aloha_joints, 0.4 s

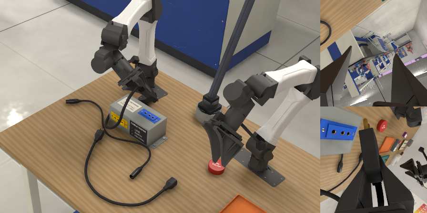R joints 22 1 99 72 38 -21, 256 -86 189, -22 76 -61, -64 36 68, 18. L joints 7 -41 126 41 100 -39, 324 324 214, 81 7 -59, 36 72 59, 69. Camera 1180 922 1234, -55 -55 -63, -74 67 6
[0.122, -0.707, 2.206, 0.711, 1.739, -0.686, 0.92, 0.391, 0.018, 1.729, 1.255, 0.670, -0.362, 0.24]

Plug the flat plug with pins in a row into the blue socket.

[-0.050, -0.624, 2.112, 0.820, 1.586, -0.510, 0.92, 0.383, -0.072, 1.757, 1.268, 0.701, -0.630, 0.11]
